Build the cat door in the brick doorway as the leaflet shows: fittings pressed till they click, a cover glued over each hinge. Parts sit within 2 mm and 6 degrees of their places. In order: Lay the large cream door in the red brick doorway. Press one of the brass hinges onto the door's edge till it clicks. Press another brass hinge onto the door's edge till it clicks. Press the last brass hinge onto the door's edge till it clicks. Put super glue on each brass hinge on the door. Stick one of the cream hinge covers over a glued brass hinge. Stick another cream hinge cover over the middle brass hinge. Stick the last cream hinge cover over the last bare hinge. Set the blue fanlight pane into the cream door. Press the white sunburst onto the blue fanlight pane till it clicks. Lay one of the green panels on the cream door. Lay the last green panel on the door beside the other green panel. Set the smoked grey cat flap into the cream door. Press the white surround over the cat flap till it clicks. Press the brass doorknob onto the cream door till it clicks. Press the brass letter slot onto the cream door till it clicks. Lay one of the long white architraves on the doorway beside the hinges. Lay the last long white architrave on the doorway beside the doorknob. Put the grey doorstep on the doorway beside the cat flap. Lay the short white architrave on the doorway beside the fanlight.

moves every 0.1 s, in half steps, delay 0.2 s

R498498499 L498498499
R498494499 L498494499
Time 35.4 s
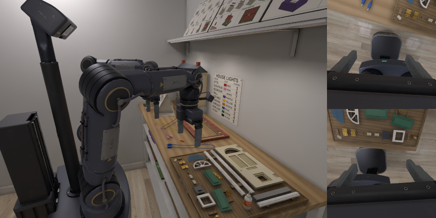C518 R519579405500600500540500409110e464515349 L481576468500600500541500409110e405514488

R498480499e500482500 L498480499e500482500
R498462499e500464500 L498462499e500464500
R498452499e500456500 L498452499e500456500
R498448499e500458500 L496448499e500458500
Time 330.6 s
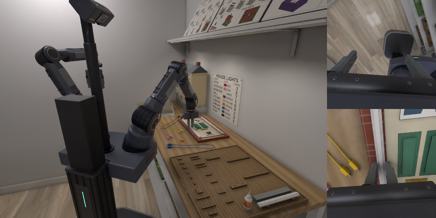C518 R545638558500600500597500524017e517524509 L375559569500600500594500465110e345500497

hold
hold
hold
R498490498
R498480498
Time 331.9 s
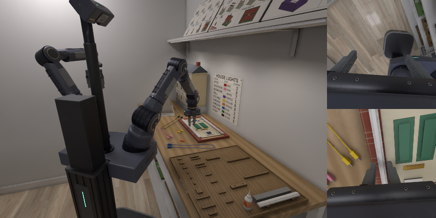C518 R547631550500600499598500518024e516518502 L375559569500600500594500465110e345500497

R533496397500528500500
R532498395500528500500
R531498397500528500500
R531496397500528500500
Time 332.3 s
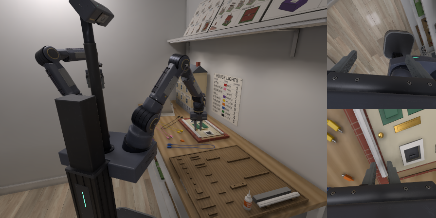C518 R555630528500600500600500497024e518513490 L375558569500600500594500465110e345500497

R530496395500528500500
R531496397498528500500
R533496397498528500500
R533496397500526500500
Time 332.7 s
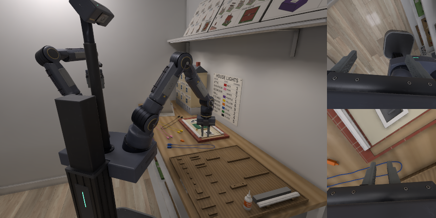C518 R562630505500600500597500475024e519510479 L375558569500600500594500465110e345500497

R531496397500526500500
R530496393500528500500
R531496397500528500500
R532496395500528500500
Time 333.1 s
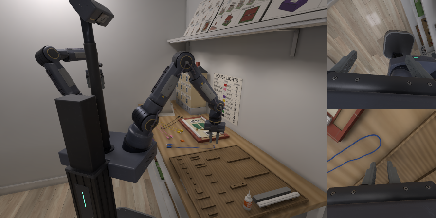C518 R569629482500600500589500455024e521510471 L375558569500600500594500465110e345500497

R531496397500526500500
R532496395500528500500
R531496397500528498500
R531496397498528498500e528524484
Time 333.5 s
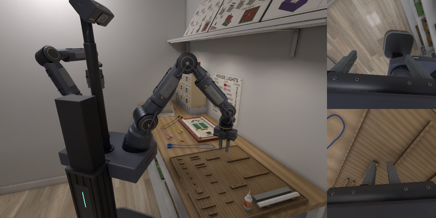C518 R576629459499600500578501438024e524512465 L375558569500600500594500465110e345500497

R531496397498528500500
R532496395500528500500
R531498399500526500500
R531496397500528498500
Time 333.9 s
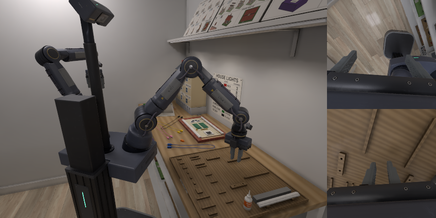C518 R584628436499600500563500422024e530518461 L375558569500600500594500465110e345500497

R532496395500528498500
R531496397500526500500
R529496403500526500500
R527496412500524498500
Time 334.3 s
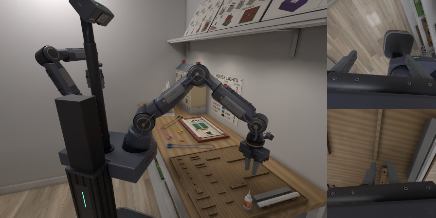C518 R591628413500600500545500411024e538527452 L375558569500600500594500465110e345500497

R519498433498518498500
R511498458498512498500
R506496481
hold
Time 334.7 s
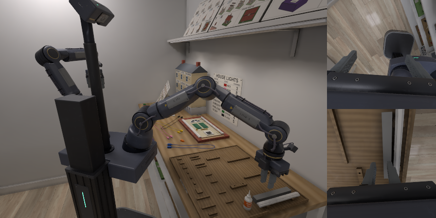C518 R597627393499600500528500404024e544540441 L375558569500600500594500465110e345500497

R498498500500500500500
hold
hold
hold
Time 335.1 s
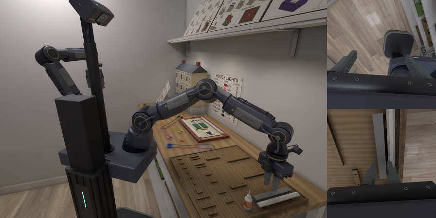C518 R598627392500600500526500403024e544540441 L375558569500600500594500465110e345500497

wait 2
R496496503
hold
R498498500
hold
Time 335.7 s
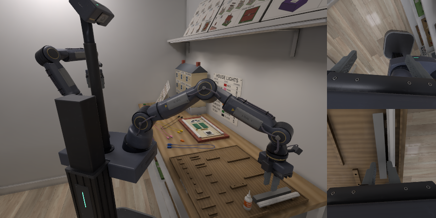C518 R598627392500600500526500403024e544540441 L375558569500600500594500465110e345500497

hold
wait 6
R515510504
R529524506
R523530505
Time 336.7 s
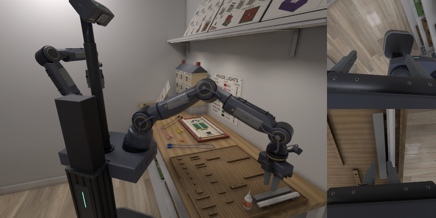C518 R598627392500600500526500403024e544540441 L375558569500600500594500465110e345500497

R506528503
R498522502500502498500
R498516500
R498510500
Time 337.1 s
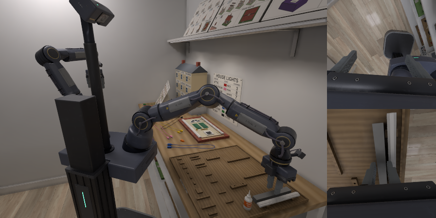C518 R602633393499600500526500403024e546546440 L375558569500600500594500465110e345500497

hold
R498500500
hold
hold
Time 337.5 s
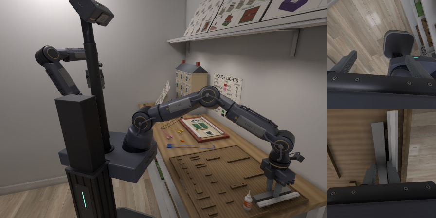C518 R602636393500600500525500403024e547547440 L375558569500600500594500465110e345500497

hold
R498496500500500500476
hold
hold
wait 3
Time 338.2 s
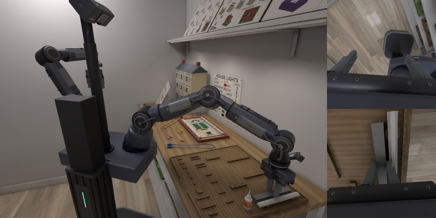C518 R602636393500600500525500403021e547547440 L375558569500600500594500465110e345500497

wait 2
R498486500
R498474500
R498460500
R496454503
R494464517
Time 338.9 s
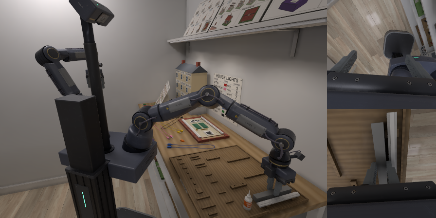C518 R602633393500600500525500403021e546545440 L375558569500600500594500465110e345500497

R491482536
R486492564
R479496587
R477496602
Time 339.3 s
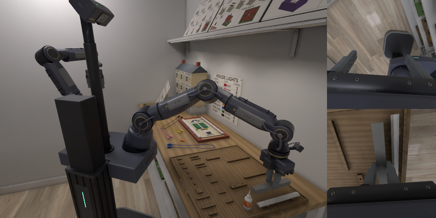C518 R601627397500600500525500403021e544540443 L375558569500600500594500465110e345500497

R477496604e480458561
R476498608
R478498604
R478496604
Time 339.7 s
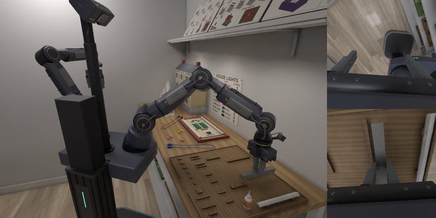C518 R597627421500600499525499403021e539527459 L375558569500600500594500465110e345500497

R476498604
R476498606
R476496606
R476498606
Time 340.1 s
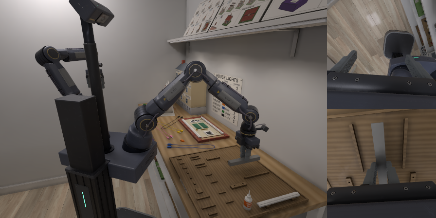C518 R593627441500600499525499403021e534522466 L375558569500600500594500465110e345500497

R476498606
R478498604502502502500
R478498606
R477498602500500500500
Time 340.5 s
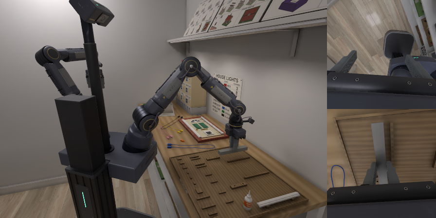C518 R587627468500600500525500403021e527517477 L375558569500600500594500465110e345500497

R478498604
R478498604
R478498604
R477500602
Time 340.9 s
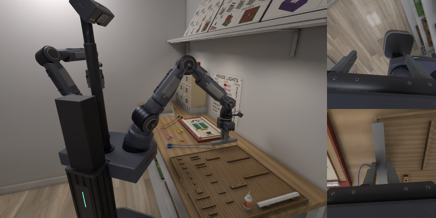C518 R583627489500600500525500403021e525516483 L375558569500600500594500465110e345500497

R479506598
R482514577e492518547
R487518554
R494516527
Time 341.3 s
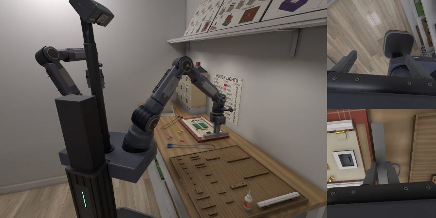C518 R579627512500600499525499403021e522518494 L375558569500600500594500465110e345500497

R497512508
R498506500
hold
hold
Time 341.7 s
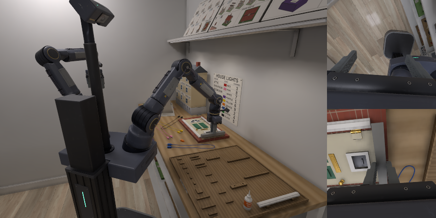C518 R577631519500600500525500403021e522521499 L375558569500600500594500465110e345500497

hold
hold
R499498496
hold
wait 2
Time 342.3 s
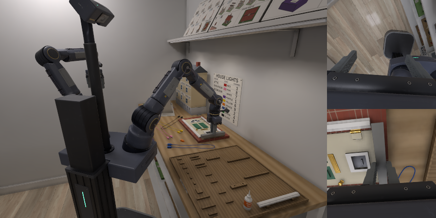C518 R577632519500600500525500403021e522521499 L375558569500600500594500465110e345500497

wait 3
R500502498
R500506498500502500500
R500510500
R500508500
R500508498
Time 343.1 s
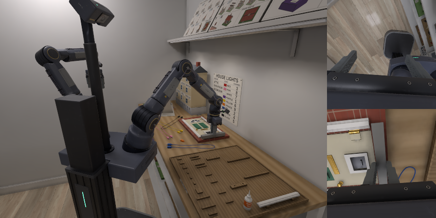C518 R577633519500600500524500403021e522522499 L375558569500600500594500465110e345500497

R498506498
hold
R500500498
hold
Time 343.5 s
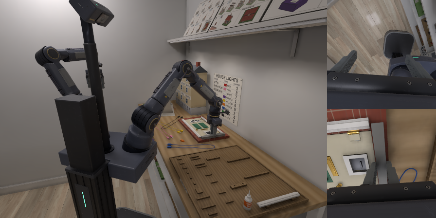C518 R577635519500600500524500403021e523523500 L375558569500600500594500465110e345500497

hold
R498500498500500500510
R498500498500500500506
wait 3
R500500498
hold
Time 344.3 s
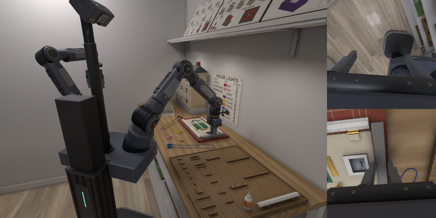C518 R577635519499600500524500403027e523523500 L375558569500600500594500465110e345500497

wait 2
R498492498
R498486498
R500482498
R501480496
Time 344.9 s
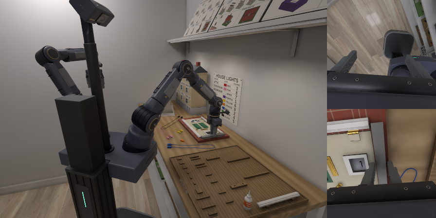C518 R577634519500600500524500403027e523522500 L375558569500600500594500465110e345500497

R501484480
R504492457
R509496430
R512496410
